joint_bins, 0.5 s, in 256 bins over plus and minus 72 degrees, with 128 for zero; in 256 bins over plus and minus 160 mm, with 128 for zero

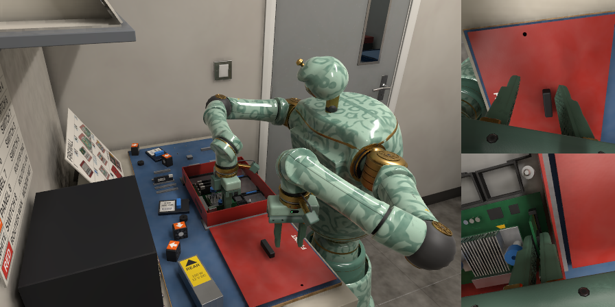R joints 114 7 -95 88 134 -105 114, 482 32 61, 0 0 -100, -1 100 0, 7. L joints 108 67 -73 121 -128 137 76, 422 303 128, 0 0 -100, 94 -33 0, 44. Torso joints 224. Base. Camera 788 854 703, -32 -83 -46, -93 36 1

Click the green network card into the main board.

127 128 128 128 127 128 128 1 128 128 128 128 128 128 128 101 128 128 128 128
